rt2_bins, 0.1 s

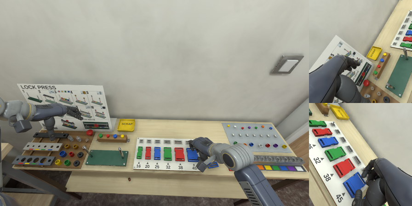R 398 -176 871, 0 0 -100, 89 45 0, 18, tips 16 24 106, 17 70 108, 6 43 74, -10 40 66, -21 39 60. L 408 366 1045, 0 0 -100, -87 50 0, 96, tips 15 12 123, 21 -106 124, 4 -106 125, -13 -107 122, -28 -104 102. Base. Camera 114 4 1481, 71 3 -70, 5 -100 0

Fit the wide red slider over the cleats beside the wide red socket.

0 131 113 128 128 128 111 207 128 128 128 128 128 128 128 128 128 128 128 128 128 128 128 128 128 128 128 128 128 0 128 128 128 128 128 128 128 128 128 128 128 128 128 128 128 128 128 128
